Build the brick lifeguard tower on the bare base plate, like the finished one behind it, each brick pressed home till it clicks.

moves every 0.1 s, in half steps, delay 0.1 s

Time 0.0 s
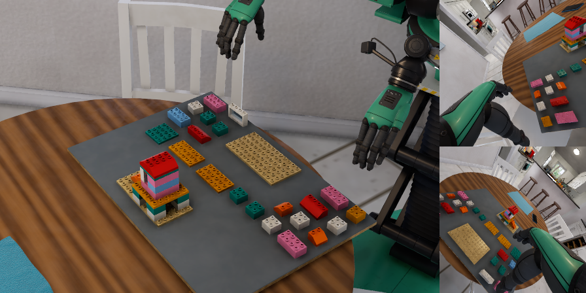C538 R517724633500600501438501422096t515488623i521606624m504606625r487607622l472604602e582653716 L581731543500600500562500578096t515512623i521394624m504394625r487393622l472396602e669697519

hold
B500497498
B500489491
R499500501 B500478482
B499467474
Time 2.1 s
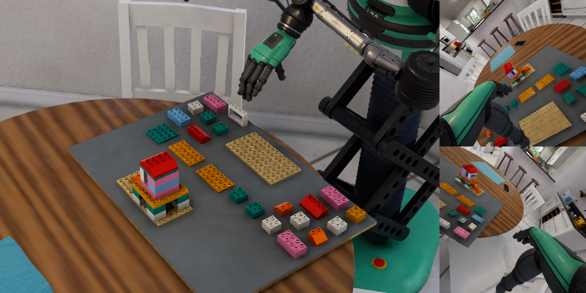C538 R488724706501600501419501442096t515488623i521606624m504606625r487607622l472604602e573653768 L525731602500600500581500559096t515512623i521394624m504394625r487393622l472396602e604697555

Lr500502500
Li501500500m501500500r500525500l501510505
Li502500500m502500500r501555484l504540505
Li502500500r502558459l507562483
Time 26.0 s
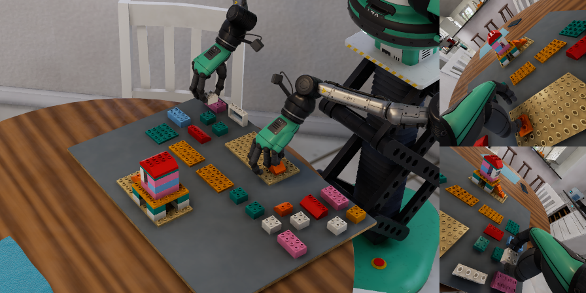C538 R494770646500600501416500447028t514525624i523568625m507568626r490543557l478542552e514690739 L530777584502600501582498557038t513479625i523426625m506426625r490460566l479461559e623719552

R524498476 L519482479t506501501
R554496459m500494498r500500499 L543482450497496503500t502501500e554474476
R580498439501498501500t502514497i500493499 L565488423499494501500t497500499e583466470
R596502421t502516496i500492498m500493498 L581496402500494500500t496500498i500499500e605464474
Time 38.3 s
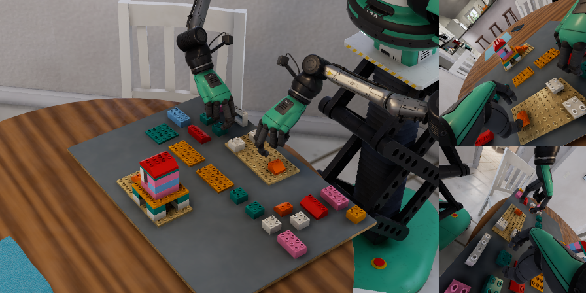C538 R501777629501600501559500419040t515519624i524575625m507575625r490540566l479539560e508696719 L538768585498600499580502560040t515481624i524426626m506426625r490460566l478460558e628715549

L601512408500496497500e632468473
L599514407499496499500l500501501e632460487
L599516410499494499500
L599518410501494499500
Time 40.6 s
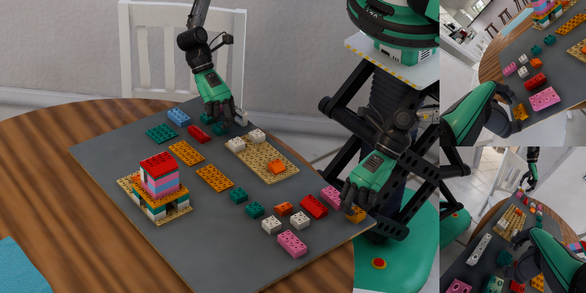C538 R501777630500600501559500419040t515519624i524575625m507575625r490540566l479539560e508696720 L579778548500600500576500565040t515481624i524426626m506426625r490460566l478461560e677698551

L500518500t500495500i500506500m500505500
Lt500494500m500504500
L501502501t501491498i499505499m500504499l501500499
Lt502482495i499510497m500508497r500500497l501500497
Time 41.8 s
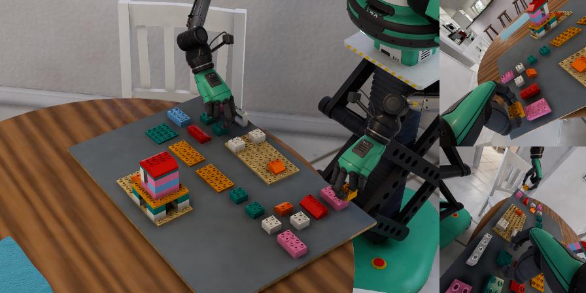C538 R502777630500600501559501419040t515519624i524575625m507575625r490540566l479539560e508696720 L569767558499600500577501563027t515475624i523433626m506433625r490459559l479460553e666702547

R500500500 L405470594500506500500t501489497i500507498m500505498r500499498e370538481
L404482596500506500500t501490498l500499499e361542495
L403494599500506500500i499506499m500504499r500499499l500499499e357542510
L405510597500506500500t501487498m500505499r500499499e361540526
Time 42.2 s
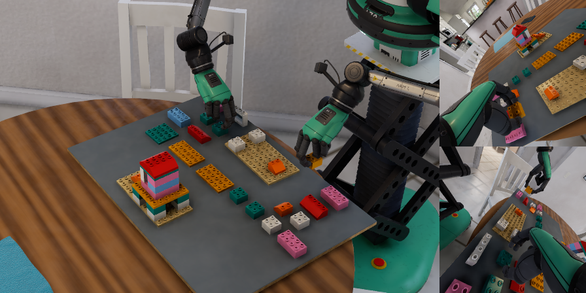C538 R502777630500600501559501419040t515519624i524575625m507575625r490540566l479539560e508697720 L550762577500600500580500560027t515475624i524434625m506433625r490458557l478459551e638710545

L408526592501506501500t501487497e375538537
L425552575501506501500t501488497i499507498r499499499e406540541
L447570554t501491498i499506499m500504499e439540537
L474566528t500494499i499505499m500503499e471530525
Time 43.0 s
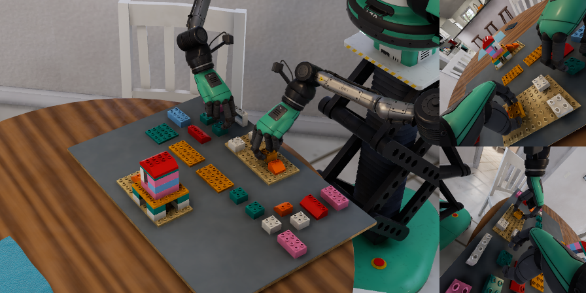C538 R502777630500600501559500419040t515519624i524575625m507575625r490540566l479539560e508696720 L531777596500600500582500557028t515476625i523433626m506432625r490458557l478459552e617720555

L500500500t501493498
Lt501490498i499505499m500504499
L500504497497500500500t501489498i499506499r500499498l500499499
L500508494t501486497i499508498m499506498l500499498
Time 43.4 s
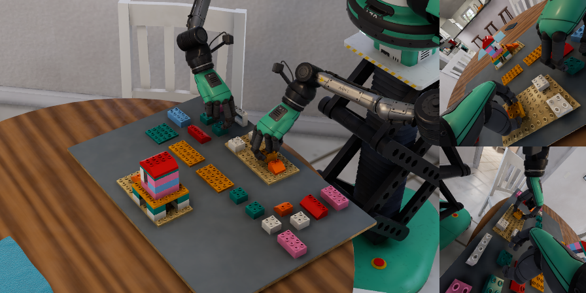C538 R501777630500600501559500419040t515519624i524575625m507575625r490540566l479539560e508696720 L531777596500600500582500557028t515475624i524433626m507432625r490459559l479460553e617720555

L500510494t501487497r500499498
L503508494500498500500t501489497i499507498
L503506494t501490498i499506499m500505499r500499499
L503504494m500504499
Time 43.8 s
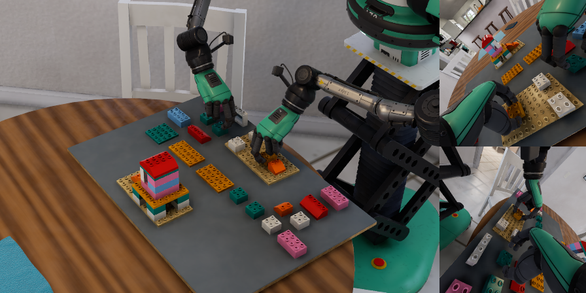C538 R501777630500600501559500419040t515519624i524575625m507575625r490540566l479539560e508696720 L531779595500600499582500557027t515475624i524433626m506433625r490457557l478459552e617721555

L503502494
L500502494t501490498r500500499
L500502497i500505499m500503499
L503502500t501492499i500504499
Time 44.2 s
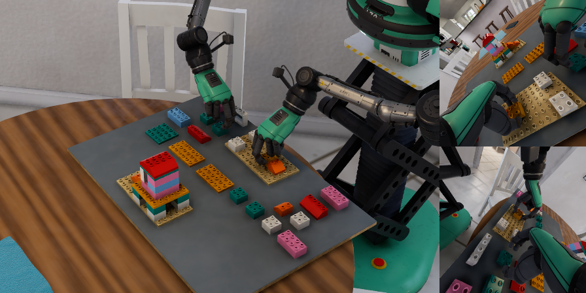C538 R502777630500600501559500419040t515519624i524575625m507575625r490540566l479539560e508696720 L531779595500600499582500557028t515476624i524434626m506433625r490457556l478459551e618721555

hold
L504502501t501490498i499505499m500504499r500500501
L503502500t501480495i498510497m500509497r500501502l501500501
L500502500t503470490i498516495m499514495
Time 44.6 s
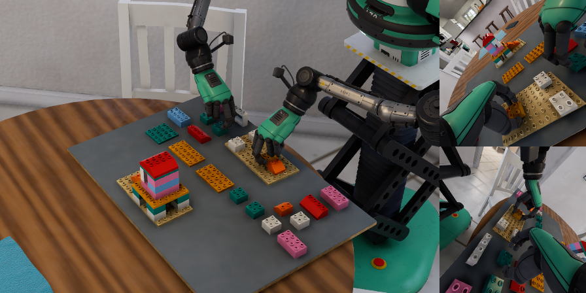C538 R501777630500600501559500419040t515519624i524575625m507575625r490540566l479539560e508696720 L531779595500600499582501558027t515475624i524433626m506432625r490457557l478459552e618721554

L500504500t503471490m499514494r500500499
L500510500i498516495l500500499
L500522500
L500534500t502472491i498515496m500512496
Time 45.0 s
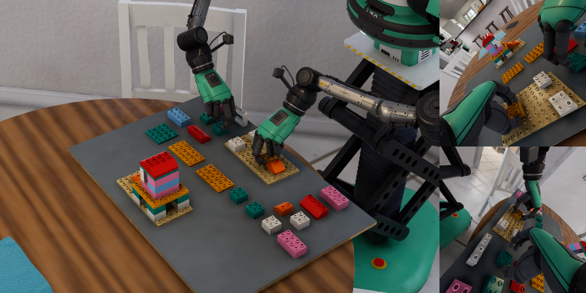C538 R502777630500600501559500419040t515519624i524575625m507575625r490540566l479539560e508696720 L531780595500600499582501558026t515474624i524434626m506434625r490458556l478459551e618722555

L501532499t502473491i498514496
R499502499 Lt503472491
Lr500499499
Ll500499500
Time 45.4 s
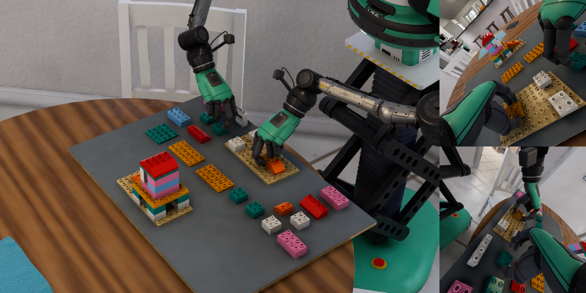C538 R502777630500600501559500419040t515519624i524575625m507575625r490540566l479539560e508696720 L531781595499600499582501558026t514475624i524435625m507434624r490457556l478459551e618722555

R497504497 L503526500t502479494i498510497m499509497
R496524496 L501514499500500500500t501493498i499503499m500503499r500501500l500501500
R493542496t500503500i500497500m500497500 L500502500t500501500i500499500m500499500l500501500
R494538497t500505500i500495500m500495500 L500500500t500501500
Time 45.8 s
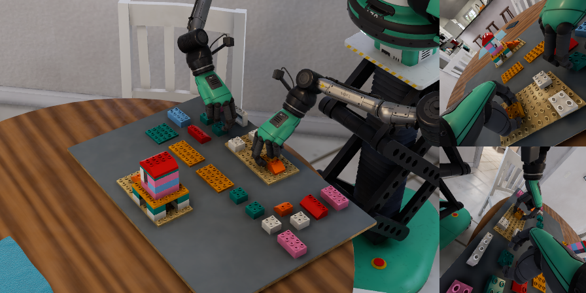C538 R501782629501600501559500419039t515520624i524574625m507574625r490540566l479539560e508699718 L531781595499600499582501558028t514477624i524434625m506433624r490458556l478459551e618722555

R499518499i500495500m500495500 L500498500t500501500i500498500m500498500
R500504500t500504500i500495500m500495500 L501496501t500501500i500497500m500498500
Rt499500500i500499500m500499500 L500490500t500504500i500493500m500494500r500500502l501500501
Rt501514496i499493498m499493497r500500498l500500499 L500476500r500501504l501502503e497484494
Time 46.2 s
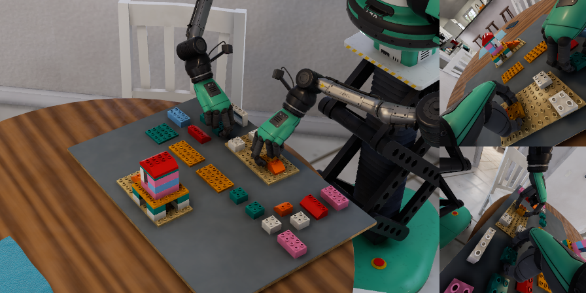C538 R501784629500600501559500419030t515524624i524569626m507569626r490540566l479539560e508700718 L531780595499600499582501558034t514479624i524430625m506430624r490458556l478459551e618722555

R501498501t503528491i498487496m499488495r500500497l501500497 L500460492t501502500m500496501r500503504l501501505
R504488499500506500500t504531488i498485495m499485494 L499446459r500501506l500501503
R510478496500516500500t503528490m499486495r500500497l501501497 L500442422i500499500
R520474492501538501500r500500497e501466521 L498460385l500500502
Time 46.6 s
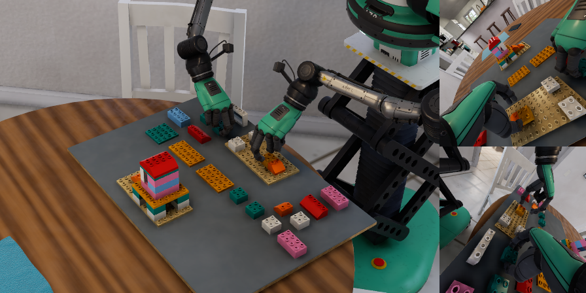C538 R502782629501600501555500416026t515527624i523568625m506568625r490540563l479539557e508699719 L531770587499600499582501558040t515481624i524426625m507426625r490460563l478461555e622716551

R528474489501554501500t502525492i499486497m500487496r500500497l500500498e502454526 L498488366r500500502
R530480491497550500500t502522493i499488497m500489496r500500497l500500498e502460520 L498510357r500500502
R521486493497534500500t501519495i499490498m500491497l500500498 L498522360501498499500l500500502
R511494497499518499500t501515496i499492498m500493497r500501497l500501498 L498528368
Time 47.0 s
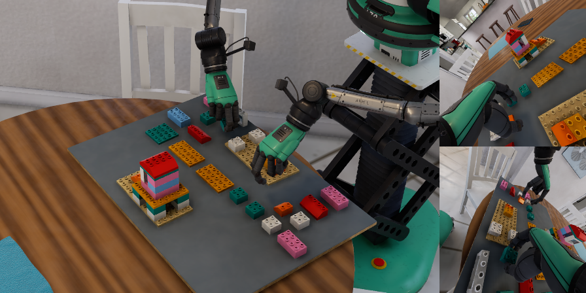C538 R507778627500600501526501403026t515526624i524568625m506568625r491540559l479540554e508691723 L531771559500600500582500558041t515481624i524426625m507426625r490459565l478461558e632712547

Rt501512497i499494498m500494498l500501498 L498528383r500500501
Rt501510498i499495499m500495499 L500524414l501500501e509494497
R500500500r499501499l500501499 L500516445
Rt501513497i499494499m499494498l500501499 L500506475
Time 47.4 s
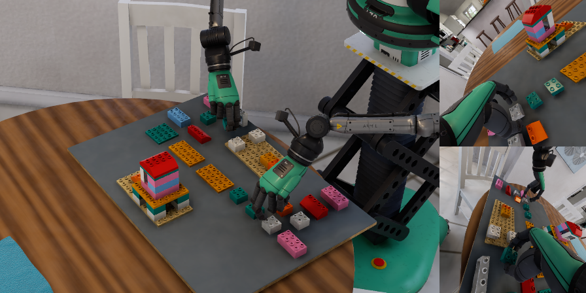C538 R507778627500600500523500403027t515525624i523568625m507568625r490541557l478541552e508690723 L530775540500600500581500558041t515481624i524426625m507426625r490459566l479461559e634711546

Rr499501499
Rt501512497r500502499 L500500500
Rt501511497m500495498
L499504501
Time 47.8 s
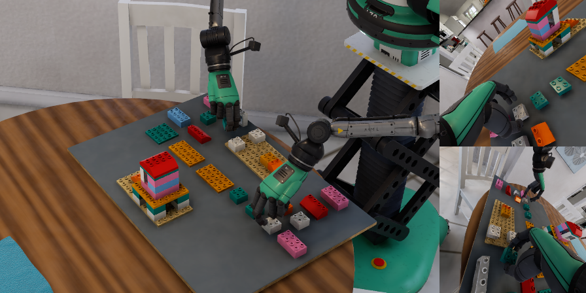C538 R507778627500600500523500403027t515526624i523568625m506568625r490543556l478542551e508690723 L530776539500600500581500558041t515481624i524426625m507426625r490459566l479461559e634711546

L500518503
Rt501514497i500493498m500494498 L500534503t500497500i500503500m500503500
Rt501515496i500492498m500493498 L500532500500502500500t500495500i500505500m500505500
Rt501516496i499492498 L499518499i500505500m500505500
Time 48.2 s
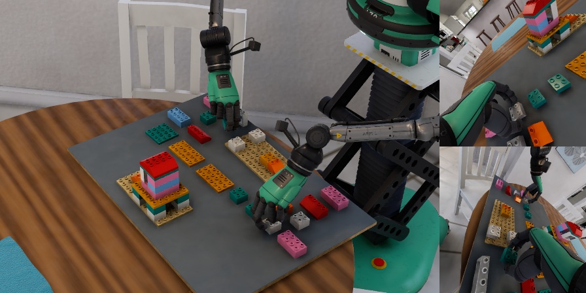C538 R507778627500600500523500403027t515526624i524567625m506568625r490543556l478542551e508690723 L530781539500600500582500558035t515479624i524428625m507429625r490459566l479461559e634713547

Lt500496500i500505500m500504500
Rt501515496i499493498 Lt500497500
Lt500495499i499503499m500503499
L501498501t501481495i499509497m499510496r500500497l500500498
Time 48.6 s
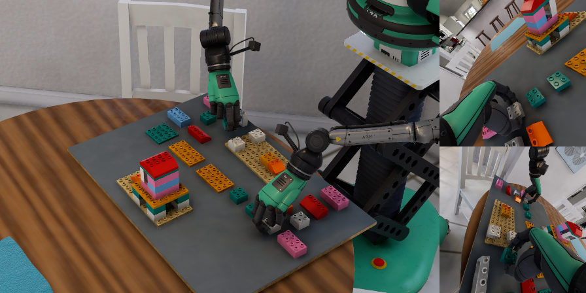C538 R507778627500600500523500403027t514526624i524567625m506568625r490543556l478542551e508690723 L530782539500600500582500558029t515476624i524432625m507432626r490459566l479461559e634713547

L500486503t503470489i498515495m499515493
L498470507t503472490i498513496m499513494r500500497l501500497
L494450528t503474491m500513495r500500497
L489442558t502476492m500513496l501500498
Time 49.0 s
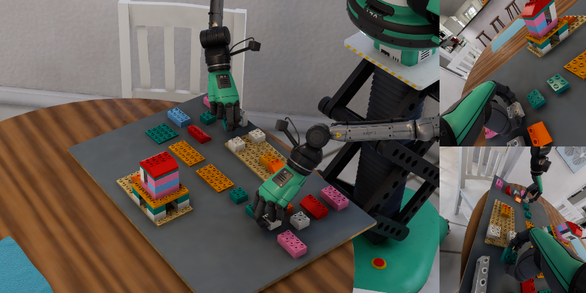C538 R507778627500600500523500403027t514526624i524567625m506568625r490543556l478542551e508690723 L530777541500600500582500558026t515474624i523433625m506433624r491460563l479461556e634712546

L483450592t502478493i499512497m500512496r500500497l500500498e476490501
L480468617t501480495i499510498m499510497l500500498e460498508
L477486628t501483496i500509498m499509497r499500497l500500498e447510515
L478500630500502500500t501486496i500508498m499508497l500499498e440520522
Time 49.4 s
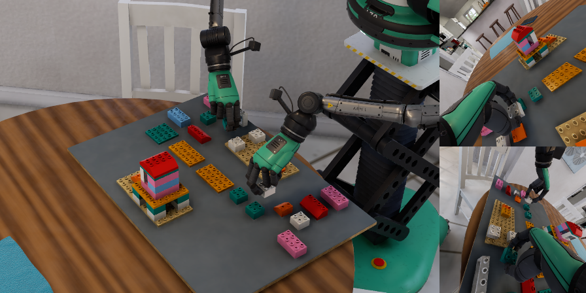C538 R507778627500600500523500403027t514526624i524567625m506568625r490543556l478542551e508690723 L526769563499600500582501558027t515474624i523433625m506433625r490460559l479460554e627711548

L478512630t501489497i500506499m500506498r500499497l500499498e434526530
L478518627501502499500t500491498i499505499m500505499r500499498e430526537
L478522616l500499499
L481526599500502500500t501489498m500506498r500499499
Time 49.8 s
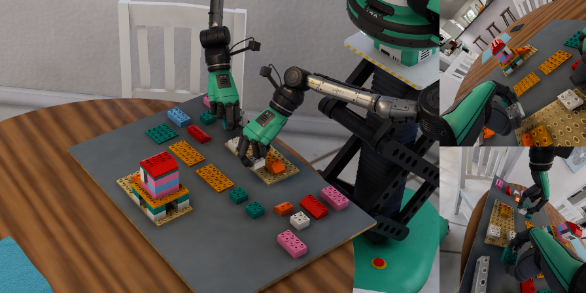C538 R507778627500600500523500403027t514526624i524567625m506568625r490543556l478542551e508690723 L521772588500600500582500557028t515475624i524433625m506433626r490459557l479459552e613717555

L489528566l500499499
L495524535t501489498m500505498r500498499
L498514510t500490498
Rt502515496
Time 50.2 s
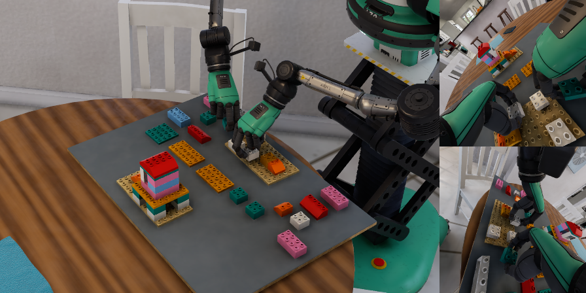C538 R507778627500600500523500403027t514526624i524567625m506568625r490543556l478542551e508690723 L519777598500600500583500556027t515475624i524433625m506433625r490457556l478458551e608721559

L500500500t500491498i500504499
hold
R499498501
R494490511 L501506499499500499500
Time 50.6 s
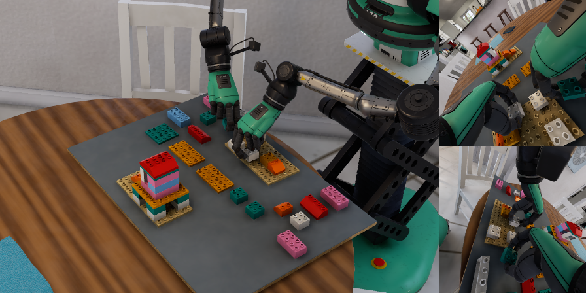C538 R507778627500600500523500403027t515526624i524568625m506568625r490543556l478542551e508690723 L519777598500600500583500556028t515475624i524433625m506433625r490457556l478458551e608721559

R484480524 L503512497
R472464543501500501500 L504512499
R464452555 L503508500
R468456550
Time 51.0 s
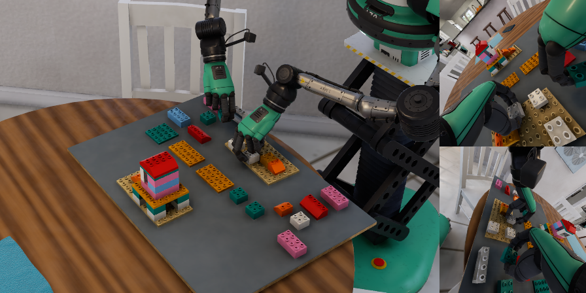C538 R502771635500600501523501403027t515526624i524568625m506568625r490543556l478542551e511689732 L520779597500600500583500556028t515475624i524433625m506433625r490457556l478458551e608722560

R478470535 Lt501490498
R488486517 Lt501489498i499505499
L500502497
L503502497t501488497
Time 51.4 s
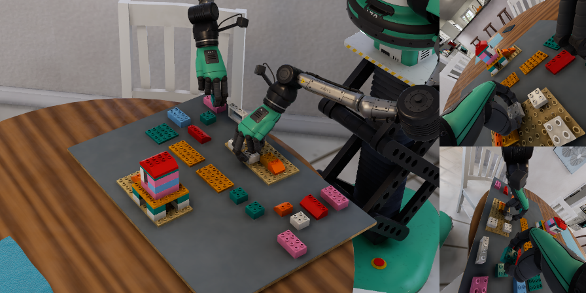C538 R499767639500600501523501403027t515526624i524568625m506568625r490543556l478542551e513689737 L520779597500600500583500556027t515475624i524433625m506433625r490457556l478458551e609722560

R500500500 L506502497
L506504500
L503502503t501486496i499507498m499508497l500500501
L501502504t502475492i498514496m499514495r499500501
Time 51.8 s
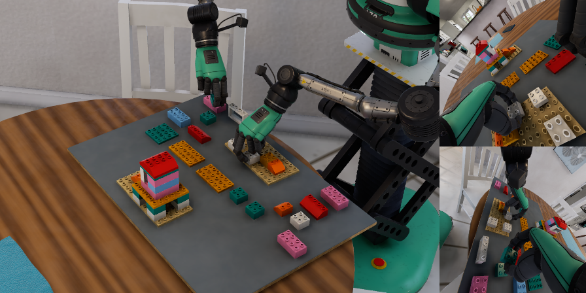C538 R499767639500600501523501403027t515526624i524568625m506568625r490543556l478542551e513689737 L520780597500600499583500556027t515474624i524432625m506432625r490457556l478458551e609722559

L499502504t504465485i497519493m499519492
L499504501t504464485i498520493m499520492
L500510500500500500500t505463484i498520493r500500499
L501522499t505464485l501500499e499502501
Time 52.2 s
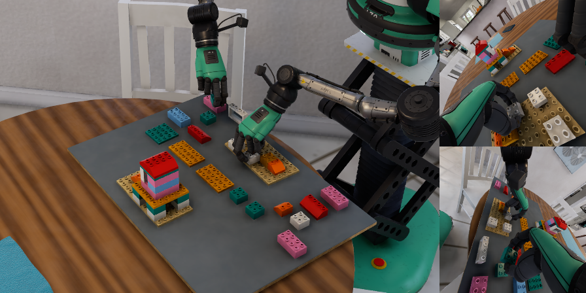C538 R499767639500600501523501403027t515526624i524568625m506568625r490543556l478542551e513689737 L520780597500600499583500556025t515474624i524433625m506433625r490457557l478458552e609722560

L503534497t504466486i497518494m500518493
L501532499t504469488i498517495m500516493
Lt504471490i498515496m500515495
Lt503472491i499514496m500514495
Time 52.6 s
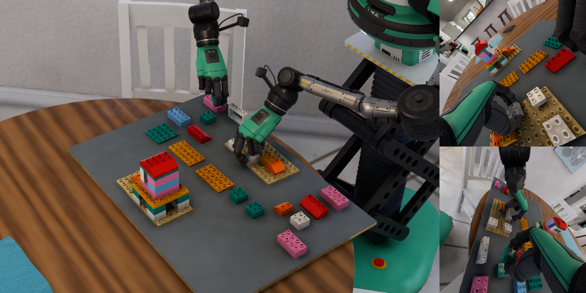C538 R500767640500600501523501403027t515526624i524568625m506568625r490543556l478542551e513689737 L520781597499600499583502556025t514474624i523434625m506434624r490457556l478458551e609722560

hold
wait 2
R494500497 Lt503470490i498515496m499515495
R493502496 Lt504468488i498515495m499515494
hold
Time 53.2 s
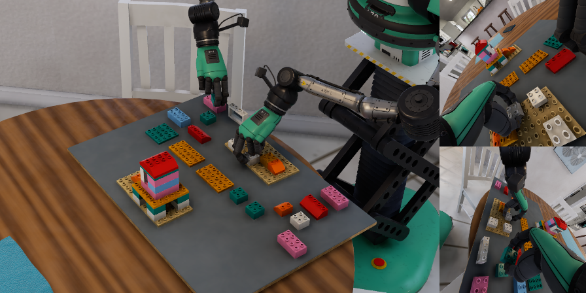C538 R499767639500600501523501403027t515526624i524568625m506568625r490543556l478542551e513689736 L520781597499600499583501556026t515475624i524434625m507434625r490457556l478458551e609722560

R496502499
Lt504466487i497516495m499516494
Lt504465487i497517495m499517494
L503522500t502480495i499509498m499510497
L501510501t500498500i501501500m500501500
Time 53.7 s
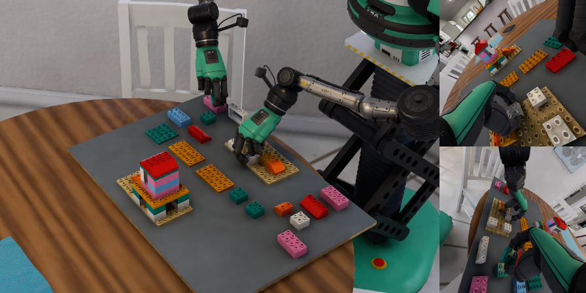C538 R499767639500600501523501403027t515526624i524568625m506568625r490543556l478542551e513689736 L520781597499600499583501556026t515475624i523434625m507434625r490457556l478458551e609722560

L500502500500500500500t500501500i501499500m500499500
L501500501t500501500i500499500m500499500
R503498497500504500500 L501498501t500502500i500498500m500498500
R510500493500512500500e499488496 L500496500t500502500i500498500m500498500
